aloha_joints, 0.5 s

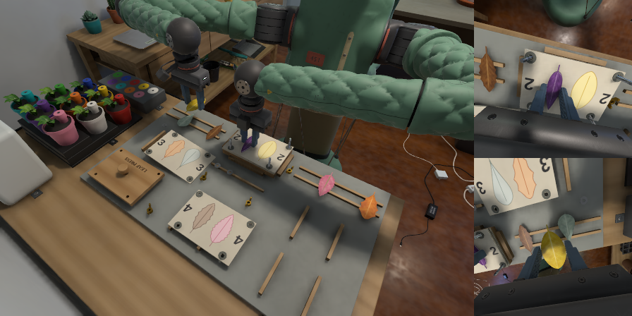R joints 106 77 -91 136 102 -97 -109, 509 -351 103, 0 0 -100, -19 -98 0, 45. L joints 105 16 -97 117 101 -81 88, 550 -144 53, 0 0 -100, 19 98 0, 25. Torso joints 456. Camera 1068 39 598, -60 -26 -75, -40 92 0
[1.834, 0.272, -1.701, 2.034, 1.769, -1.409, 1.534, 0.23, 1.846, 1.337, -1.595, 2.381, 1.785, -1.689, -1.895, 0.41, 0.456]

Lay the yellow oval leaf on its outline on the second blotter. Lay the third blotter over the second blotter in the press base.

[1.839, 0.277, -1.690, 2.034, 1.777, -1.412, 1.531, 0.28, 1.845, 1.337, -1.595, 2.381, 1.784, -1.688, -1.895, 0.40, 0.457]
